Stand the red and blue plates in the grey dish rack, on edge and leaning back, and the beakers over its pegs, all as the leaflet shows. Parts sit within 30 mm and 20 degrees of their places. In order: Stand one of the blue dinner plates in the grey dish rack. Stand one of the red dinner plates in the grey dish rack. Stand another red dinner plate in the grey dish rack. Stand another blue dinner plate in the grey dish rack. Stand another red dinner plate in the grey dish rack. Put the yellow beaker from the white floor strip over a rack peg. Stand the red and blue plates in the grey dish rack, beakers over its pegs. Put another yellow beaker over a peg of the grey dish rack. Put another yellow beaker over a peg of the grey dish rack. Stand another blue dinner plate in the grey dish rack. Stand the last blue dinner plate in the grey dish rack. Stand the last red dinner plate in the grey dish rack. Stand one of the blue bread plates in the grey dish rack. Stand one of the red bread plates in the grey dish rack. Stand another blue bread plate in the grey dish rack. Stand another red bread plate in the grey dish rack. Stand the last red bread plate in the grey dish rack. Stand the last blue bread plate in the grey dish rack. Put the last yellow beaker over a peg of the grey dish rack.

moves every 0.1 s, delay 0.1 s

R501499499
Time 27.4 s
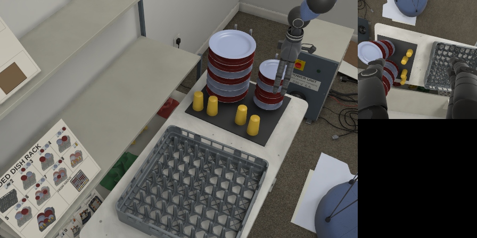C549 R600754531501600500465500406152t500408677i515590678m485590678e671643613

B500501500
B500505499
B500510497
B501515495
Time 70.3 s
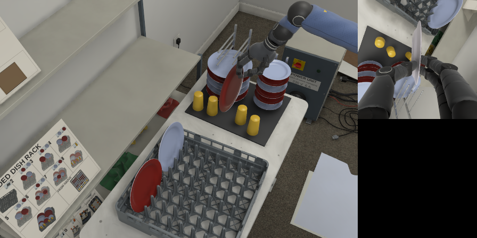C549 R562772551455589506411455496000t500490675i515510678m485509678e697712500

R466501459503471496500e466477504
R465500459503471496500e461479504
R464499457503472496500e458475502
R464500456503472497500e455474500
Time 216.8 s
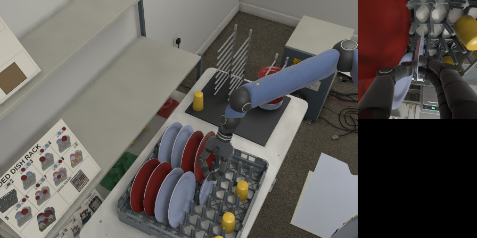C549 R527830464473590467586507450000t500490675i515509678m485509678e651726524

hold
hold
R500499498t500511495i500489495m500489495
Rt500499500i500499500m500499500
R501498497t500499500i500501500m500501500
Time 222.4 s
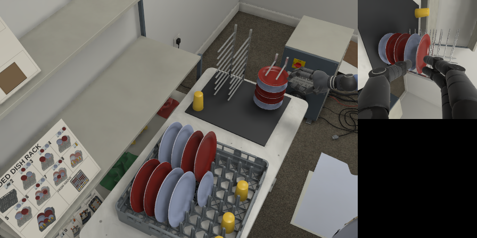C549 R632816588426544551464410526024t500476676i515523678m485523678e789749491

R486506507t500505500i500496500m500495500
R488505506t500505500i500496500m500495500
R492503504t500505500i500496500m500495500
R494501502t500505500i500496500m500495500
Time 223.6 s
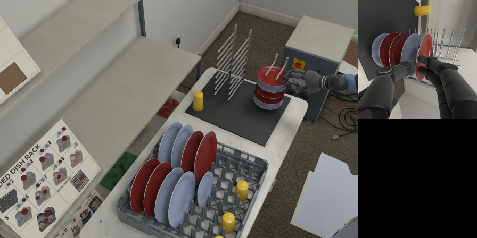C549 R626820593426544551464410526001t500487677i515511678m485511678e782754496

Rt500527486i500481491m500478490
Rt500525486i500481491
hold
Ri500481491
R500498498
R501498498
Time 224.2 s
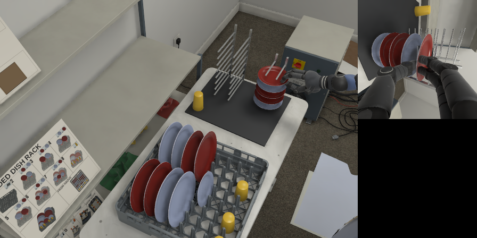C549 R626820593426544551464410526000t500490676i515510677m485510678e782754496

hold
hold
hold
R505494492
R511489484
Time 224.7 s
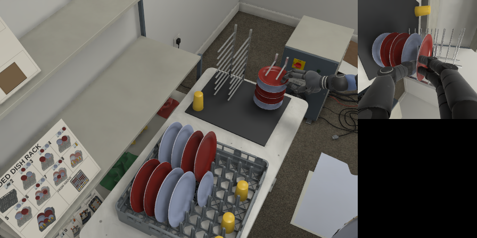C549 R626820592426544551464410526000t500490676i515510677m485510678e783754496

R518482477500500498500e519483487
R520477473498500496500
R519470474493500491500
R516466476489499486500
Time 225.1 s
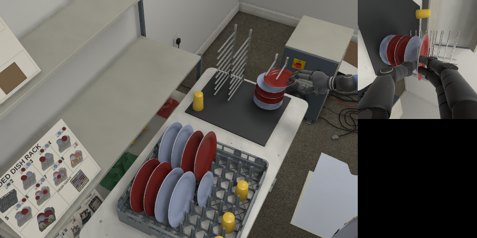C549 R633814584428547551462412527000t500491676i515510677m485511678e790748491

R511465482487499482500
R508467486487499480500
R501469484489494480500
R495470478492488481500e469482528
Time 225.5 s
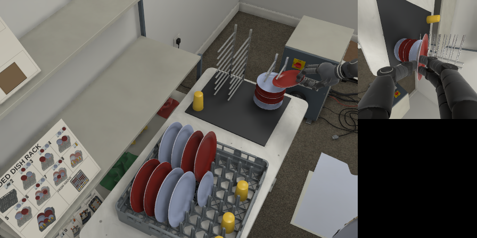C549 R639802576440569541443427539000t500491676i515510677m485511678e789739494

R488474471496481483500e471484525
R482479468500476487500e474488521
R478485467502474490500e478493517
R478487467503473491500e478494516
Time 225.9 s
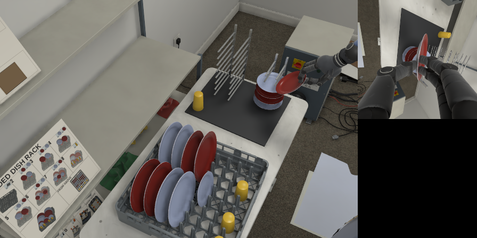C549 R636793565449583525421444525000t500491676i515510677m485511678e778733502

R475488464504472492500e476493517
R472489462504473493500e475493517
R468491458504473494500t500523488m500478489e471495519
R464492455505473495500e469494519
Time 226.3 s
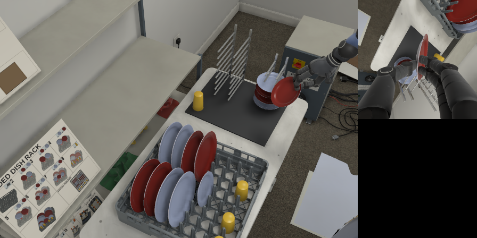C549 R626789550452587511412453490000t500491676i515510677m485511678e769730509

R460495451506472496500
R459497450507473497500
R457498447507473497500
R456499447507473498500
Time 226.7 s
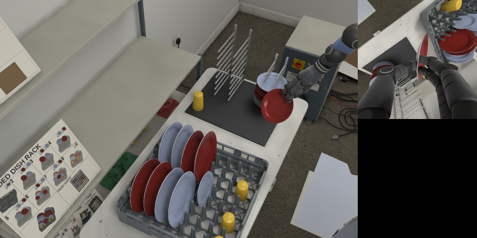C549 R611787531455589501421461452000t500491676i515510677m485511678e755728517

R455501446507474499500e454498519
R455502446507475500500e453497517
R455502447507475500500e449499515
R455504447507475500500e445502514
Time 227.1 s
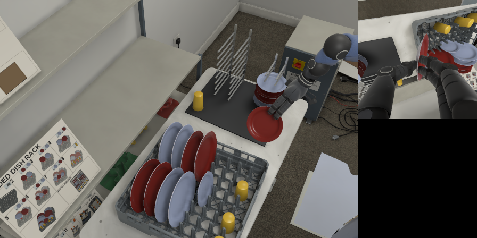C549 R592788509458590494444469423000t500491676i515510677m485511678e734726525

R454504447507475501500
R453504448507475502500e446482508
R453505449507475503500e446481505
R453505450507475504500e444493502
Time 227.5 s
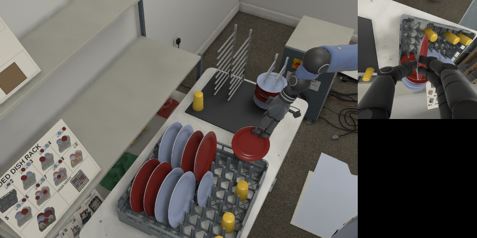C549 R573791487460591489477478405000t500491676i515510677m485511678e708723530

R452508450506475504500e444507502
R451508453506474505500
R451508454506474505500
R452510455506474506500
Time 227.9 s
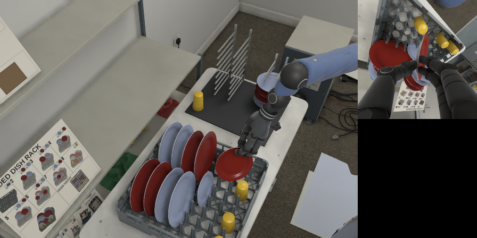C549 R553794467461590483514487402000t500491676i515510677m485511678e682721530

R452509456505474506500
R452510458505474507500e450509489
R452511461505474507500e451507488
R453511463504474507500
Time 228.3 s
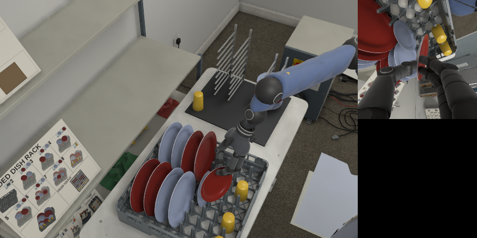C549 R533799448462589475551497414000t500491676i515510677m485511678e657725526

R456511466503475507500i500480490m500477488
R461509471503478507500
R469508478502483506500
R479505485501488505500
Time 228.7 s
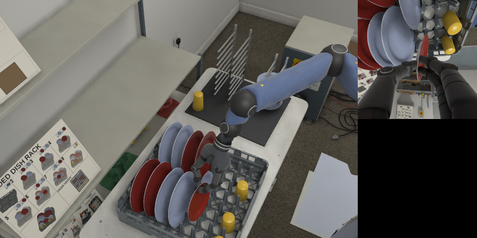C549 R515803434465587466578507438000t500491676i515510677m485510678e638727519

R488502491501493503500
hold
R499499499
hold
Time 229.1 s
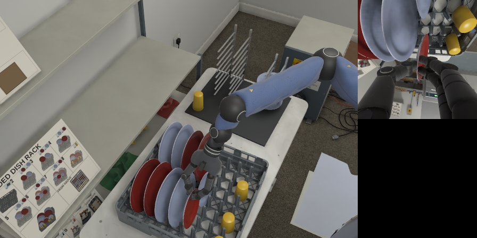C549 R509805429466586463585511448000t500491676i515510677m485510678e632728516

hold
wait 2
R500500498
hold
R499500499
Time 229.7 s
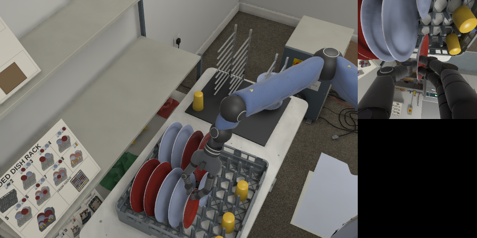C549 R509805430465586463584511448000t500491676i515510677m485510678e632729516

hold
hold
R501508499502502504500
R502518500503504507500e512516505
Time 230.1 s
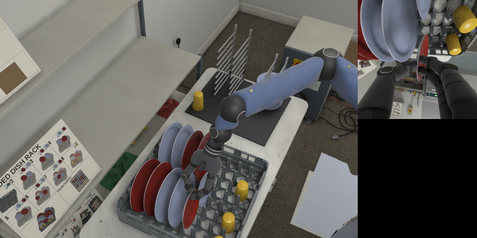C549 R509806430465586463584511448000t500491676i515510677m485510678e632729516

R503531500503504506500e512524504
R502539499502503504500e509528502
R502543497
R502541498
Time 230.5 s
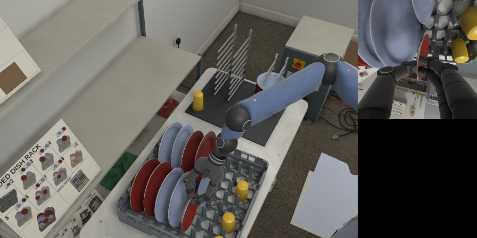C549 R509817430457585468581520444000t500491676i515510677m485510678e636737518

R502531499
R501521498
R500509498
R500503498
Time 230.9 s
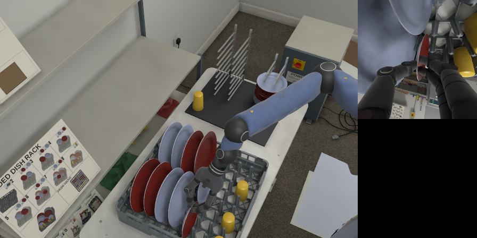C549 R510831430457584468580520444000t500491676i515510677m485510678e637747517

hold
hold
R501499499t500517492i500484493m500482492
Rt500506498i500495498m500494498
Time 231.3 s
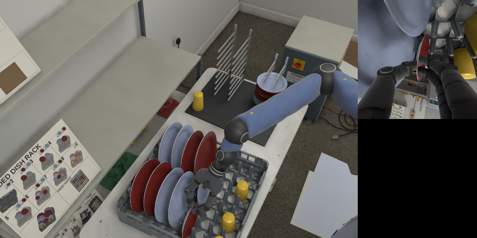C549 R510832430457584468580520444000t500491676i515510677m485510678e637748517

R501498498t500499500i500501500m500501500
R501496498t500498500i500502500m500502500
R504488499t500497499i500503500m500503499
R507478503500501500500t500497499i500504500m500504499
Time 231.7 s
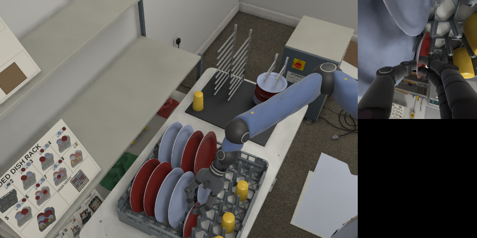C549 R511831429457584468580520444002t500488677i515512678m485513679e637747517

R515471514499507498500t500488500i500512500m500511500
R523469524496513495500t500486500i500512500m500512500
R530476531494519492500
R532484536492523490500t500495500e535488513
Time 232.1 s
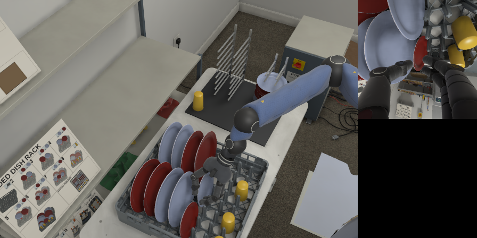C549 R518820437456585471573515433025t500475676i515523678m485523678e644741521

R533489539492526490500i500502500e537490512
R533490540492526490500e538492511
R536492543490526491500e546496511
R539494547489526492500
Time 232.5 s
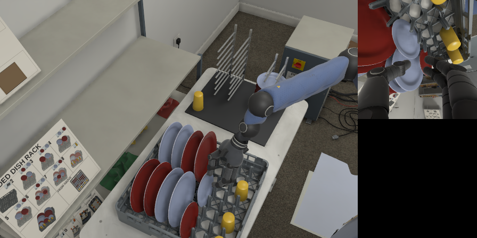C549 R533815454458588476545497411031t500473676i515526678m485526678e660737526

R541495551489526494500
R542497552488526496500
R543499554487526497500
R544500556487526499500e577510498
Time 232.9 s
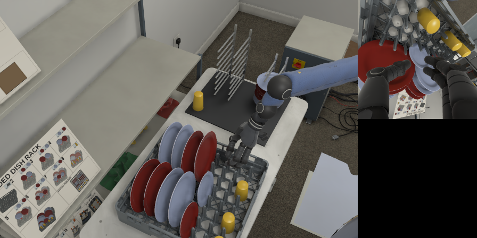C549 R550814476456587478507478403031t500473676i515526678m485526678e686739530

R544501556487525500500
R544502556487525501500
R544502556487526502500
R544504555487525503500e569510482
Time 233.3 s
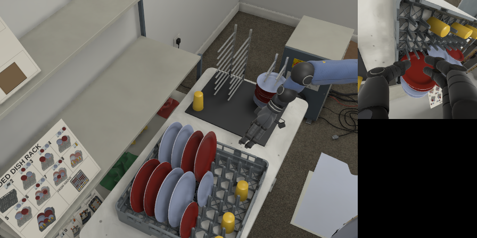C549 R568815500448583479472460413031t500473676i515526678m485526678e717743528

R544504555488525504500
R543504556488526505500
R543505554488526505500
R542505554489526506500
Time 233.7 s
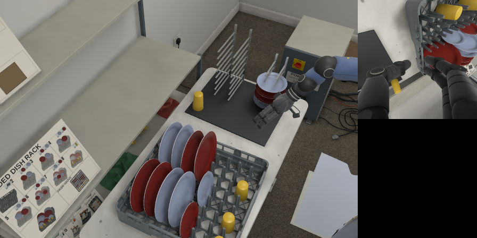C549 R587816525437576486446443438031t500473676i515526678m485526678e745747519

R542505553490526508500e551506472
R541505551490526509500e549504471
R541506550491526510500e545504471
R539507548493526510500
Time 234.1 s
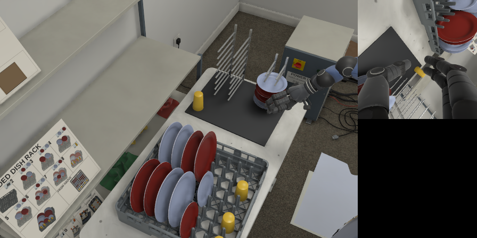C549 R604819548426568500436429470031t500473676i515526678m485526678e766750508

R538507547494527511500
R536507545494527511500
R535508542495527512500
R532508540497526513500
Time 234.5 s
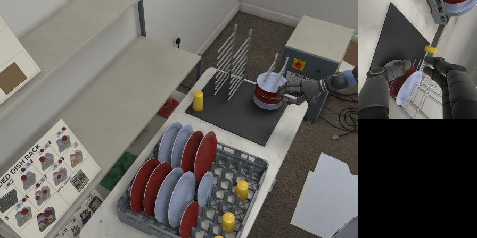C549 R620822569421558522441419503031t500473676i515526678m485526678e781752498

R529508535498524512500
R524507530499522511500e510506489
R517505522500517508500e506505493
R510503513501512505500
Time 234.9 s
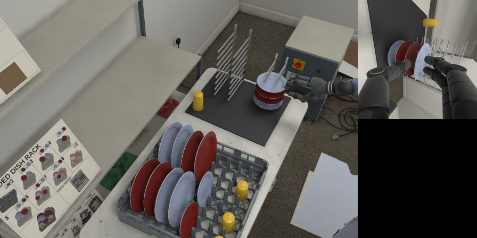C549 R632826584424547545459412523031t500473676i515526678m485526678e788755491

R503501505501506503500
hold
hold
hold
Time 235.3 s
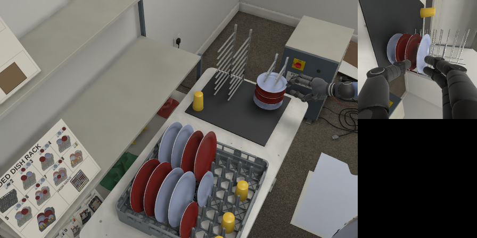C549 R634826587426544551464410525031t500473676i515526678m485526678e789756490

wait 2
R499497498
hold
R499497499
hold
